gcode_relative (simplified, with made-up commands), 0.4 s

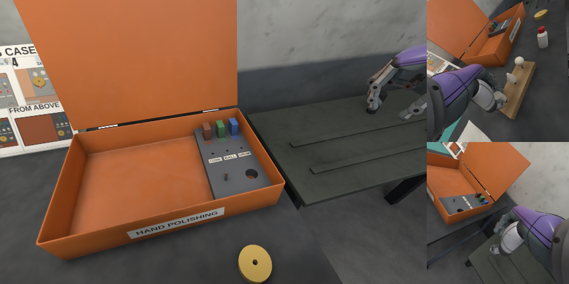R 415 -403 242, 0 0 -100, 88 48 0, 31, tips 15 24 125, 23 70 126, 6 69 125, -10 40 66. L 273 392 72, 0 0 -100, -74 67 0, 15, tips 15 -31 124, 24 -61 125, 6 -61 125, -10 -41 58. Base. Head -12 44. Camera 180 -17 451, 70 -15 -69, -21 -98 0

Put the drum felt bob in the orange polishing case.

T1 G91 G1 X0.0 Y0.0 Z0.0 A0.0 B0.0 C0.0 S31.0
T2 G91 G1 X-0.1 Y0.1 Z14.5 A0.0 B0.0 C0.0 S0.7
